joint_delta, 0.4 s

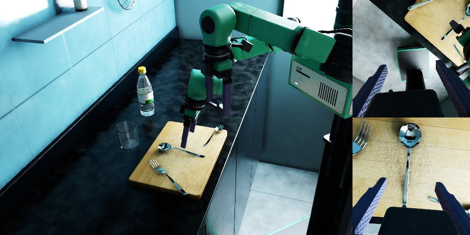R joints 59 46 -68 113 58 -102 105, 482 -188 95, 14 -17 -98, -70 -71 2, 80. L joints 120 13 -94 81 119 -97 70, 464 -10 316, 0 0 -100, 0 -100 0, 80. Torso joints 869. Camera 861 695 813, -30 -78 -55, -91 40 -7

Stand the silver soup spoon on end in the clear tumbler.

R510490486504489503512500 L500500500499500499499500 T499
